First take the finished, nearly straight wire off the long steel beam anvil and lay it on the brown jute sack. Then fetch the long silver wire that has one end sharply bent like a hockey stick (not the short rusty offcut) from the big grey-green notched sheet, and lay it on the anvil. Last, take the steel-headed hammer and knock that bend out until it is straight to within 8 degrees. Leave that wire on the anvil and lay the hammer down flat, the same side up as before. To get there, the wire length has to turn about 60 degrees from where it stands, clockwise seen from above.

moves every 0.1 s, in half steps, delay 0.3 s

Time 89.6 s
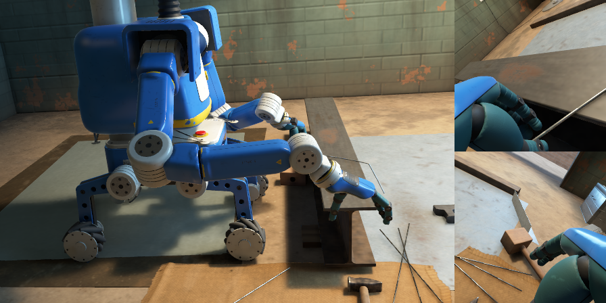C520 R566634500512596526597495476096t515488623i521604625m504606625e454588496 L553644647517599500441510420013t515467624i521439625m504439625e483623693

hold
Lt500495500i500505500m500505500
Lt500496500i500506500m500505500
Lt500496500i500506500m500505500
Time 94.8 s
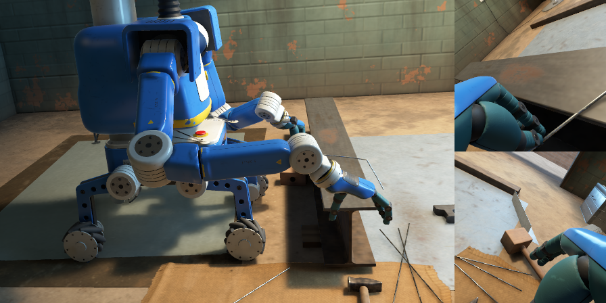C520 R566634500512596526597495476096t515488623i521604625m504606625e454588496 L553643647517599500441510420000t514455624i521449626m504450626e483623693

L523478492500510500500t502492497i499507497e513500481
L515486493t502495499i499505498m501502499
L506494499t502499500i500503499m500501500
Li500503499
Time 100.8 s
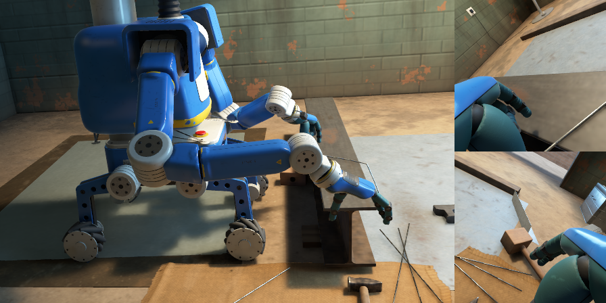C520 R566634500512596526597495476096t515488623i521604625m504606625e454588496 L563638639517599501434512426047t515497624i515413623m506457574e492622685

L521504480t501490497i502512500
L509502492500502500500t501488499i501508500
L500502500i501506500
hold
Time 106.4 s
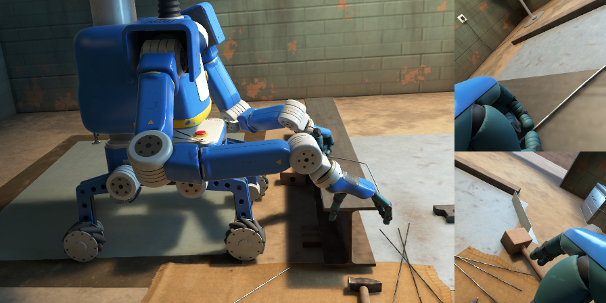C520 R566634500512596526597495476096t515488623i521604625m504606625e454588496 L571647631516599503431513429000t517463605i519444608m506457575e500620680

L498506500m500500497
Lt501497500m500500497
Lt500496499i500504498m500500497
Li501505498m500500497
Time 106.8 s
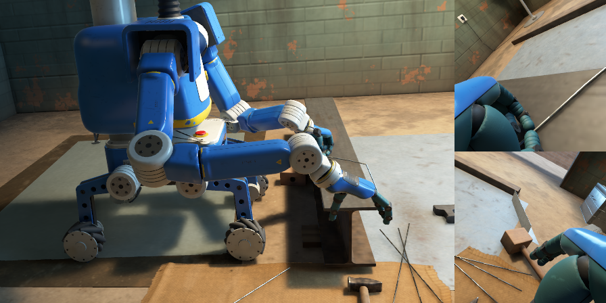C520 R566634500512596526597495476096t515488623i521604625m504606625e454588496 L572647631516599503431513429000t518463604i519447606m506457573e500620680

Lt500495498i501506497m500500497
L500506502t501494498m500500497
L500500502t501493497i501506496
L500492502i501507496m500499498
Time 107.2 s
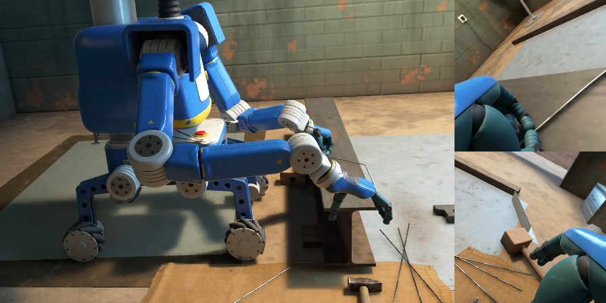C520 R566634500512596526597495476096t515488623i521604625m504606625e454588496 L571647631516599503431514429000t518462605i519448607m506456569e500620680

L501478504500502500500
L499466506500506500500t501492496i502508495m500499498
L500462510500510500500
L501462514500512498500t501491496i502509495m500500498
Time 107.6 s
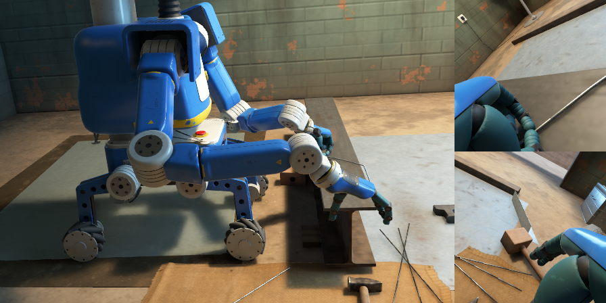C520 R566634500511596526597495476096t515488623i521604625m504606625e454588496 L571647631516599503431513429000t518462605i519448607m506456566e500620680

L500472512500512500500
L500486508
L500496502500502500500
hold
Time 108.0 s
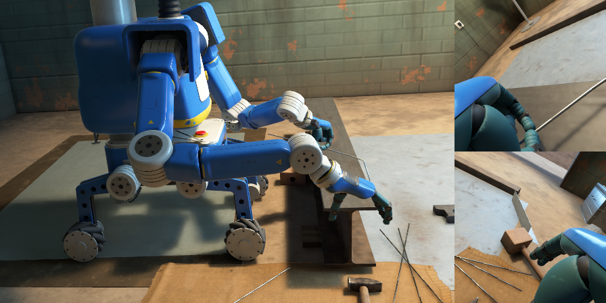C520 R566634500512596526597495476096t515488623i521604625m504606625e454588496 L572640633516599503427514433000t518462605i519448607m506455564e502619683

hold
hold
hold
hold
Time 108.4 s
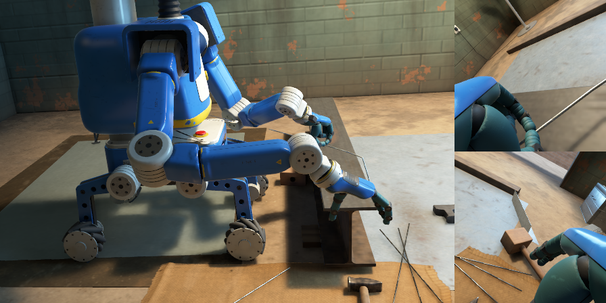C520 R566634500512596526597495476096t515488623i521604625m504606625e454588496 L572638634516599502425514435000t518462606i519449608m506455563e502619684

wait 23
L501484504497504496500
L502462510495508493500
L506434519492514487500e509490537
L509416527489520484500e510486551
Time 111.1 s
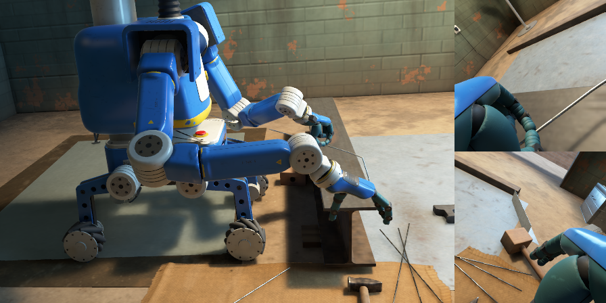C520 R566634500512596526597495476096t515488623i521604625m504606625e454588496 L572638634516599502425514435000t518462606i519449608m506455563e502619684

L512420532487528484500e504484564
L515440536489534486500
L515468538492538491500
L515490538495540495500
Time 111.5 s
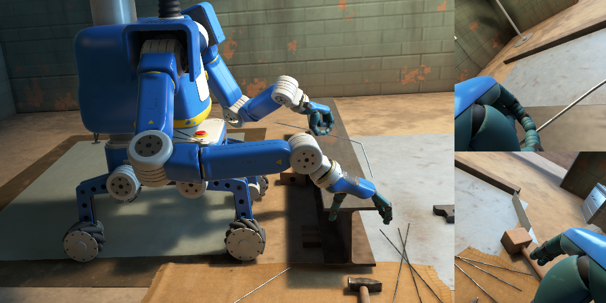C520 R566634500512596526597495476096t515488623i521604625m504606625e454588496 L573627636523597496421516441000t518462606i519449608m506455563e503617691

L517500537495540497500
L517504537495540497500
L517504537495542497500
L515504536497540496500
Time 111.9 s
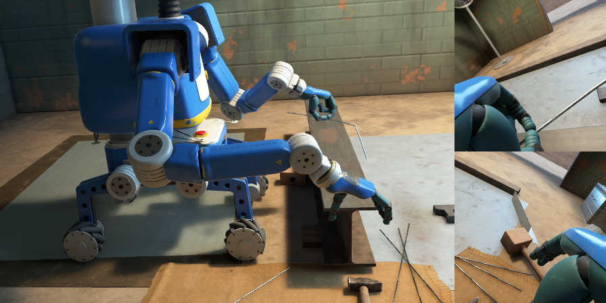C520 R566634500512596526597495476096t515488623i521604625m504606625e454588496 L576618643527595484410519461000t518462606i519449608m506455563e500614705

L514512532498536498500
L513520526498532498500
L508532521498524498500e487474539
L505540513498516498500
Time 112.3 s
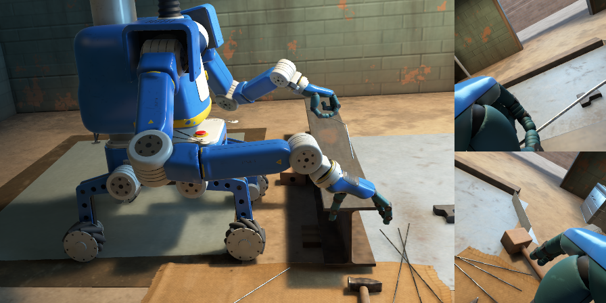C520 R566634500512596526597495476096t515488623i521604625m504606625e454588496 L579619649523594475403520486000t518462606i519449608m506455563e495608720

L501546506498510500500
L500546502498506500500
L500542500500504500500
L498538500500504500500t501490494
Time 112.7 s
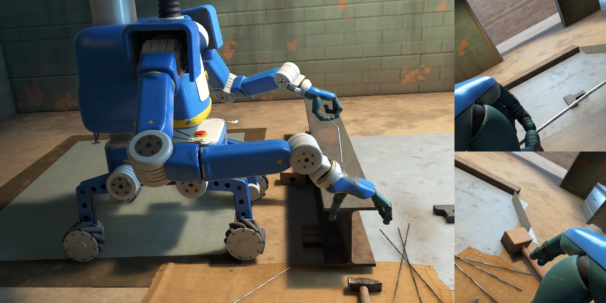C520 R566634500512596526597495476096t515488623i521604625m504606625e454588496 L581624653519594470402521503000t518462606i519449608m506455563e492603728

L498524500
hold
L500502500
hold
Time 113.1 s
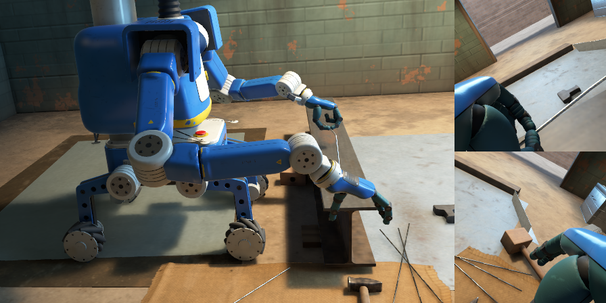C520 R566634500512596526597495476096t515488623i521604625m504606625e454588496 L581632653517594469402520507000t518462606i519449608m506455563e489604728

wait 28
R501518506
R504538511
R508570519
R511592524
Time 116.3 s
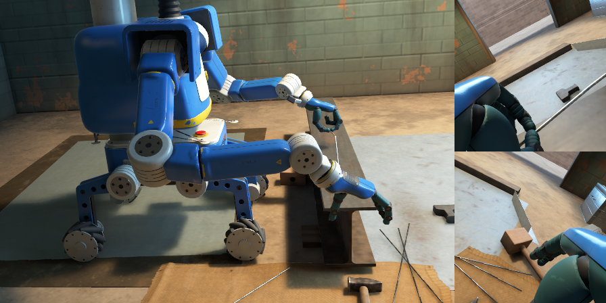C520 R566634500512596526597495476096t515488623i521604625m504606625e454588496 L581633653517594469402520507000t518462606i519449608m506455563e489604728

R511608528
R511604528
R508584523
R505560517
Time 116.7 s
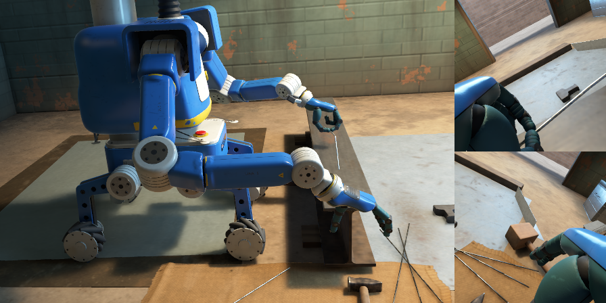C520 R567646504511596526597495476096t515488623i521604625m504606625e456594500 L581633653517594469402520507000t518462606i519449608m506455563e489604728

R504532509
hold
hold
hold
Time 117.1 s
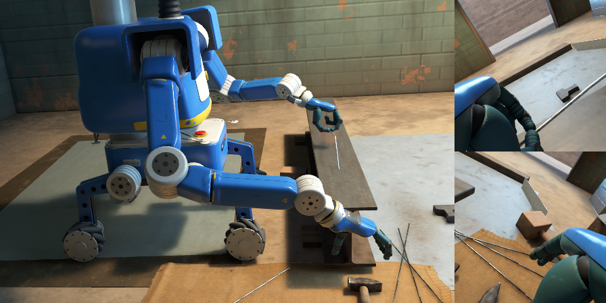C520 R569663508511596526597495476096t515488623i521604625m504606625e459601506 L581633653517594469402520507000t518462606i519449608m506455563e489604728

hold
hold
hold
R500498498
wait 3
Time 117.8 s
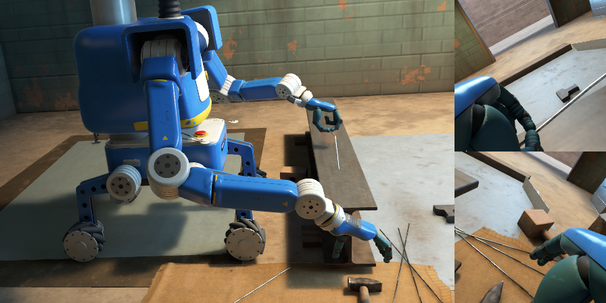C520 R570664508512596526597495476096t515488623i521604625m504606625e459602507 L581633653517594469402520507000t518462606i519449608m506455563e489604728

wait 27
R501514506
R504532509502500500500
R507554517
R510568519504500499500
R513576524
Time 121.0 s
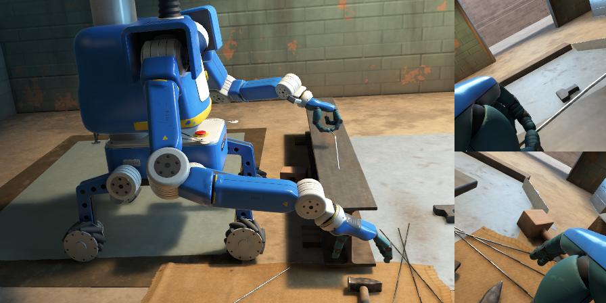C520 R570665508512596526597495476096t515488623i521604625m504606625e460602507 L581633653517594469402520507000t518462606i519449608m506455563e489604728

R512574522504500499500
R510564521
R507556517
R505544513
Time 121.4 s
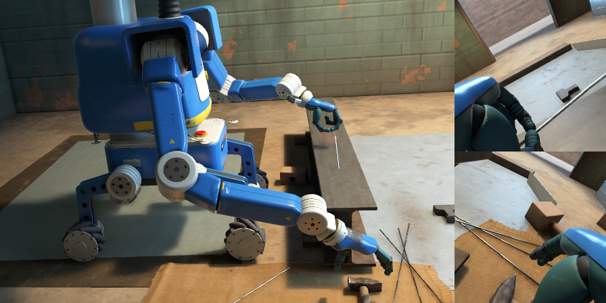C520 R572677512512595528597495476096t515488623i521604625m504606625e464606512 L581633653517594469402520507000t518462606i519449608m506455563e489604728

R504534509
R501518506
hold
hold
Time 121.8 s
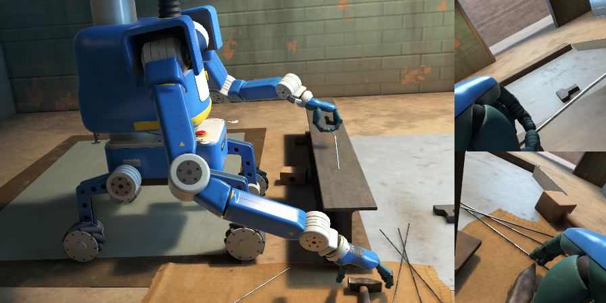C520 R573688515512595529597496476096t515488623i521604625m504606625e470609517 L581633653517594469402520507000t518462606i519449608m506455563e489604728

hold
hold
Rt500510501i500490500m500489500
Ri500488500m500488500
Rt500508501i500495500m500489500
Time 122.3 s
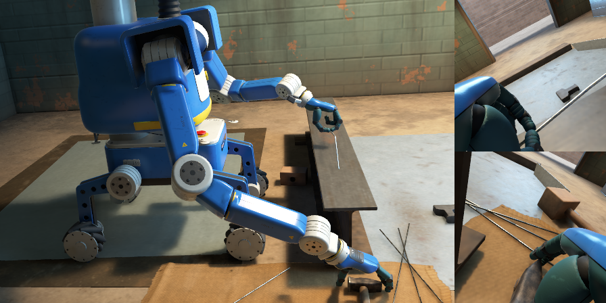C520 R573691516512595529597495476096t515488623i521604625m504606625e471610518 L581633653517594469402520507000t518462606i519449608m506455563e489604728

Rt500506500i500497500m501500500
Rt500506501i500497501m500498500
Rt500509501i500493501m500497500
Rt500511501i500492500m500495500
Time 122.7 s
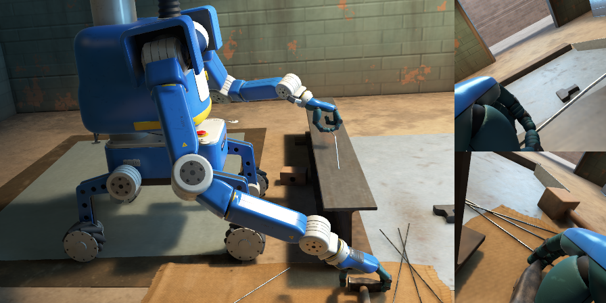C520 R573691516512595529597495476082t515497624i521595625m504595625e471610518 L581633653517594469402520507000t518462606i519449608m506455563e489604728

Ri500494500
Ri500495500
Rm501495500
Rt500507500i499498500m501496500
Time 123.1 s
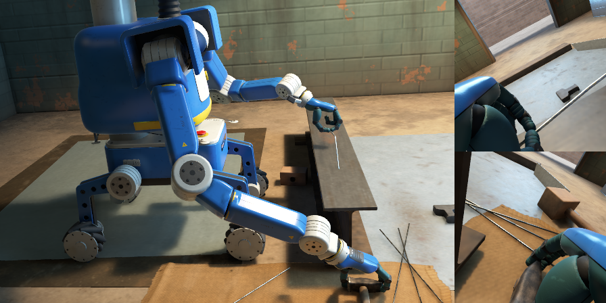C520 R573691516512595529597495476074t515502625i521588626m504595625e471610518 L581633653517594469402520507000t518462606i519449608m506455563e489604728

Rt500505500i499500500m501497500
Rt500503500
Rt500502500i499501500m501498500
Rt500502500i499501500
Rt500510500i499496500m501496500
Rt501524499i499487499m501491499
Rt502539495i499477498m501486499
Rt503541494i499477498m501485499
Rt503543491i498478496m502479498
Rm503475497
hold
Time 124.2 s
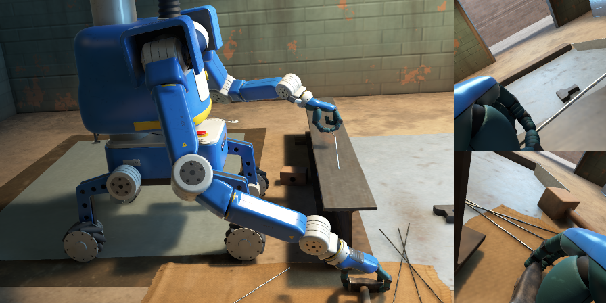C520 R573691516512595529597495476067t515506625i522582625m503594625e471610518 L581633653517594469402520507000t518462606i519449608m506455563e489604728

Rt504541490i497484497m503474497
hold
R500498500
R497484496500500500500
R496468491
R495448485
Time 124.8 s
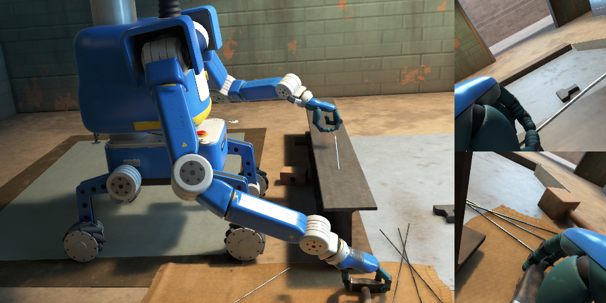C520 R573691516512595529597495476063t514508625i523577625m501596625e471610518 L581633653517594469402520507000t518462606i519449608m506455563e489604728

R494434481
R490424479m505473496
R489416476i497481496m504479498
R489404472
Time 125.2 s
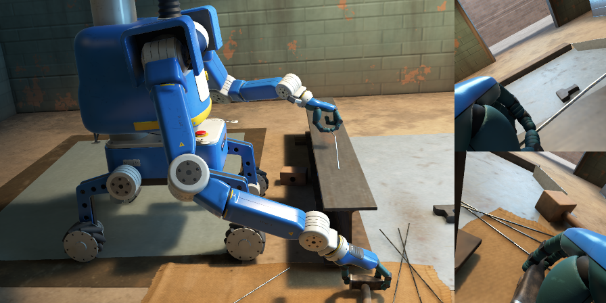C520 R573686514512595529597495476062t514509625i523577625m500597625e468609515 L581633653517594469402520507000t518462606i519449608m506455563e489604728

R488390468
R485382466
R485380466
R484380470498500500500
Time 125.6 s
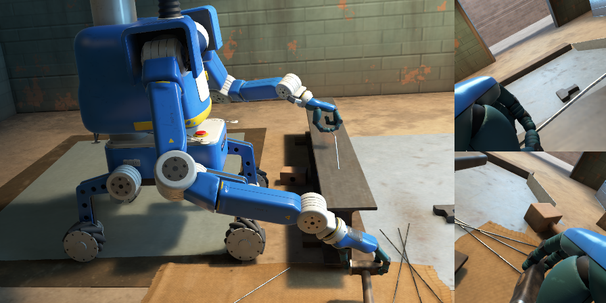C520 R571671510512595529597495476058t514511624i524578625m499591626e462604509 L581633653517594469402520507000t518462606i519449608m506455563e489604728

R486378478494500501500
R484386511486498501500
R486394545474496501500
R485414582466494502500
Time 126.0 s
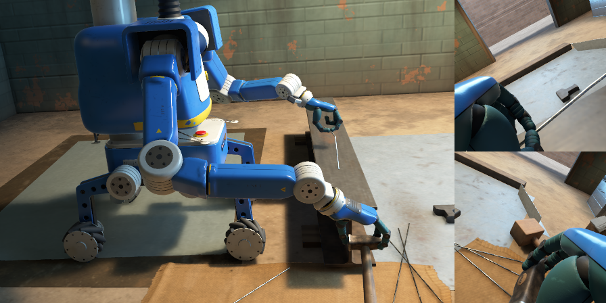C520 R568648503512595529597495476057t513512624i524578625m499590626e456594500 L581633653517594469402520507000t518462606i519449608m506455563e489604728

R489428602460494503500
R487438614458494504500
R489442614458494504500
R489442614460494503500
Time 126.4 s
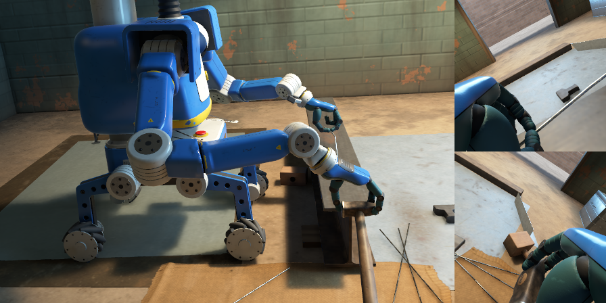C520 R565629509510598516597493478057t513512624i524578625m499590626e454586495 L581633653517594469402520507000t518462606i519449608m506455563e489604728

R489446606462494503500
R490456587470494504500
R493470562478496502500
R496484533488498502500
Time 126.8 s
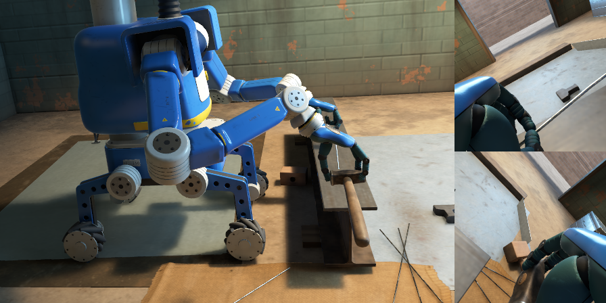C520 R562618530508599489598490484057t514512624i524578625m499590626e464588496 L581633653517594469402520507000t518462606i519449608m506455563e489604728

hold
R498496502
hold
hold
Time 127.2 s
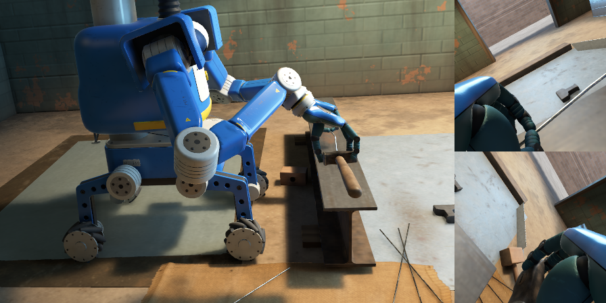C520 R561612542507596474599489488057t514512624i524578625m499590626e477589500 L581633653517594469402520507000t518462606i519449608m506455563e489604728

R503496518
R507496535500500502500
R514494564505498503500
R518492584509498502500
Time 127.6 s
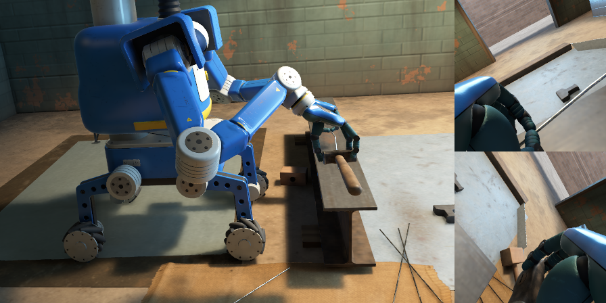C520 R561612543507596474599490488057t514512624i524578625m499590626e477589500 L581633653517594469402520507000t518462606i519449608m506455563e489604728

R521490602511500504500
R522490608513500504500
R523490612513500504500
R523492612513498504500
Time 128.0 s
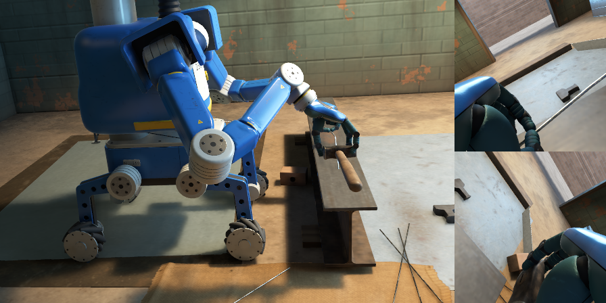C520 R563611553505597478599492489057t514512624i524578625m499590626e486593506 L581633653517594469402520507000t518462606i519449608m506455563e489604728

R525490613513498506500
R525490611513498506500e562504580
R523492610511500504500e555500577
R520496606511500502500e547500577
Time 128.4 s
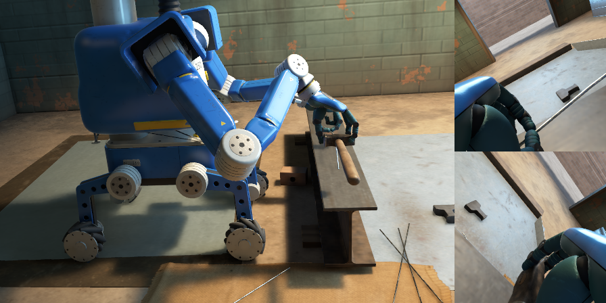C520 R568610575502599487599496488057t514512624i524578625m499590626e500598521 L581633653517594469402520507000t518462606i519449608m506455563e489604728

R517498599509500502500e540502572
R514500585e532500563
R511504579e527496558
R510508575e521496555
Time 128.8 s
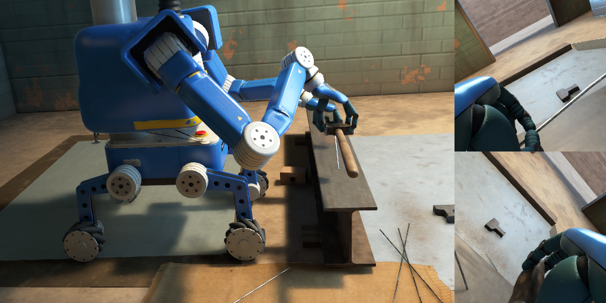C520 R572609596499600496599501488057t514512624i524578625m499590626e512599537 L581633653517594469402520507000t518462606i519449608m506455563e489604728

R506508566e517496548
R505506548e511498535
R503500528e506498519
R500498512e503498507
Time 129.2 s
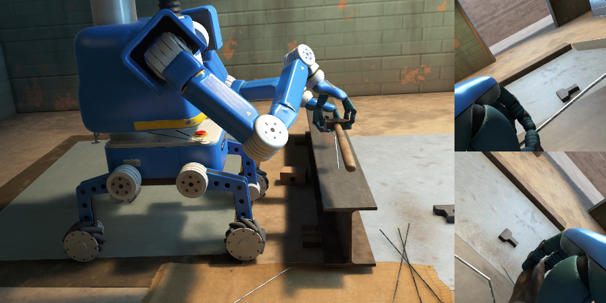C520 R575611612498600498599502489057t514512624i524578625m499590626e517598549 L581633653517594469402520507000t518462606i519449608m506455563e489604728

Re500500498
hold
hold
R500528502
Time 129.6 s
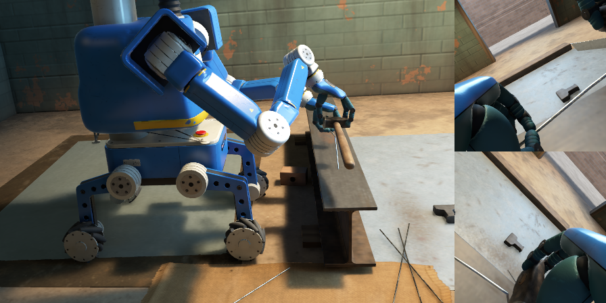C520 R575612619498600498599502488057t514512624i524578625m499590626e519598554 L581633653517594469402520507000t518462606i519449608m506455563e489604728

R501556506 L501504504
R502574520 L503516514
R504566534e493508507 L503528528
R503562538e508494509 L505534536
